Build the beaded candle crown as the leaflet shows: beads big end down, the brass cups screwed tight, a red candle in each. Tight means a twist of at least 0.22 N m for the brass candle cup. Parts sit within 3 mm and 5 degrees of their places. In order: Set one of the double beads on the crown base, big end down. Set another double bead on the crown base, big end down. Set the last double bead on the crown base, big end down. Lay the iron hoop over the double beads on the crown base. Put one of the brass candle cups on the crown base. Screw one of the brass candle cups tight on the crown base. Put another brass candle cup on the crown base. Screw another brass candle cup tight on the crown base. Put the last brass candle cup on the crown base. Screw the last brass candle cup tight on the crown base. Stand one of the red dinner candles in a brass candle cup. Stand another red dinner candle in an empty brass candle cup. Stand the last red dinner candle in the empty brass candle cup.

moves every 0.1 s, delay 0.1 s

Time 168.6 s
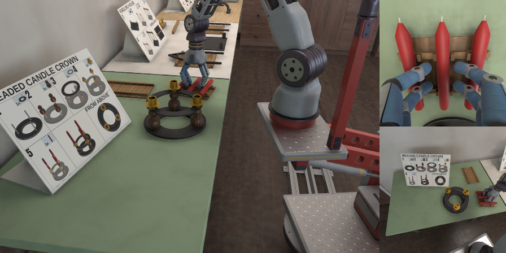C531 R503649594497600492594500466032t518476647i518525646m482524647r482476647e546510561

R500500500t500505500i500495500m500495500r500505500
Rt500505500i500495500m500495500r500505500
Rt500505500i500495500m500495500r500505500
Rt500505500i500495500m500495500r500505500
Rt500503500i500495500m500499500r500505500
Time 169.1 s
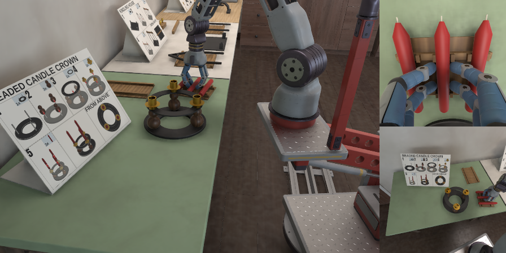C531 R503649594497600493594500466019t518483647i518518647m482518647r482483647e546510561

Rt500500499i500501500r500505500
Rt500506497i500492497m500492497r500507497
Rt500511496i500484494m500483494r500513494
R500499500t500515494i500478490m500477490r500519491
R500489500i500479491m500479491
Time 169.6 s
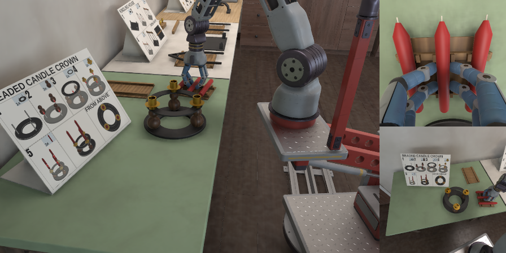C531 R503649594497600493594500466016t518485646i518517647m482517646r482485646e546510561

R499477500500499500500
R495464496500495500500i500480492m500480492
R491458491500489500500
R488460488500480500500
R488468489500475499500
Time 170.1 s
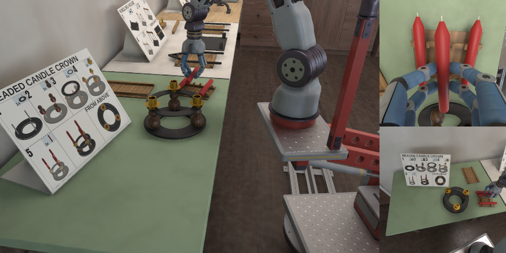C531 R500632591498600493598501480015t518485646i518516646m482516646r482485646e553504552

R492482493500482499500
R497493497
R500500500499499500500
hold
hold
